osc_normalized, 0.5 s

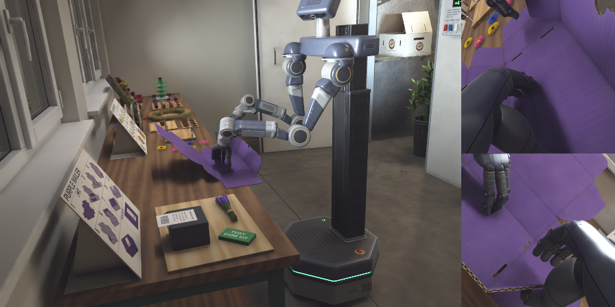R 466 -195 809, 19 6 -98, 93 31 20, 46, tips 15 15 125, 21 77 126, 4 77 125, -12 77 122, -28 79 109. L 532 0 755, 1 -2 -100, -4 100 -2, 96, tips 16 10 122, 21 -106 124, 4 -106 125, -13 -107 122, -28 -104 102. Base. Camera 932 1650 1346, -24 -92 -30, -96 27 -7

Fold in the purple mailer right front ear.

[0.004, 0.451, -0.024, -0.042, 0.127, 0.002, 0.10, 0.001, 0.006, -0.006, 0.000, 0.000, 0.000, 0.000, 0.000, 0.000, 0.000, 0.000, 0.000, 0.000, 0.000, 0.000, -0.002, 0.000, 0.001, 0.000, 0.000, 0.000, -0.78, -0.007, 0.001, 0.003, 0.000, 0.000, 0.000, 0.001, -0.008, 0.006, 0.000, 0.000, 0.000, 0.000, 0.000, 0.000, 0.000, 0.000, 0.000]
